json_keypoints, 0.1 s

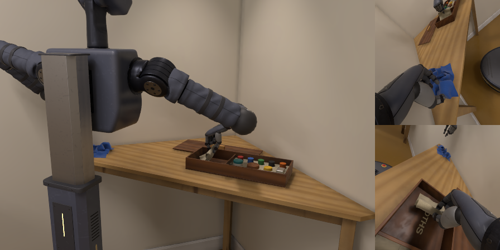R 492 -281 74, 0 0 -100, 4 100 0, 0, tips 15 42 122, 16 57 123, 6 45 63, -10 43 56, -22 41 51. L 326 391 123, 0 0 -100, -61 79 1, 17, tips 15 -25 125, 15 -69 125, 6 -43 75, -10 -40 66, -21 -39 60. Base. Camera -895 -743 550, 89 38 -24, 40 -92 1
{"right": {"points": [492.1, -281.0, 194.4, 491.7, -290.9, 74.4, 492.5, -270.9, 74.4], "thumb": [15.4, 41.8, 122.2], "index": [16.5, 56.6, 123.5], "middle": [6.2, 44.7, 63.2], "ring": [-9.7, 42.6, 56.0], "little": [-21.9, 41.4, 50.6]}, "left": {"points": [326.4, 390.6, 243.1, 314.6, 405.7, 123.2, 337.3, 376.6, 123.0], "thumb": [14.8, -24.6, 124.5], "index": [14.7, -69.5, 125.4], "middle": [6.3, -43.3, 74.6], "ring": [-10.0, -40.5, 66.3], "little": [-21.4, -39.1, 59.8]}, "base": [0.0, 0.0, 0.000]}

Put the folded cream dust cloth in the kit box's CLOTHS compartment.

{"right": {"points": [492.1, -280.7, 193.8, 491.8, -290.7, 73.8, 492.6, -270.7, 73.8], "thumb": [17.8, 60.3, 114.1], "index": [19.6, 38.3, 115.3], "ring": [-9.8, 42.7, 55.9], "little": [-21.6, 41.4, 50.5]}, "left": {"points": [326.4, 390.7, 243.1, 314.6, 405.9, 123.2, 337.4, 376.6, 123.0], "thumb": [14.9, -24.3, 124.6], "index": [14.9, -69.1, 125.3], "middle": [6.3, -43.2, 74.6], "ring": [-10.1, -40.2, 67.0], "little": [-21.2, -39.8, 59.6]}}
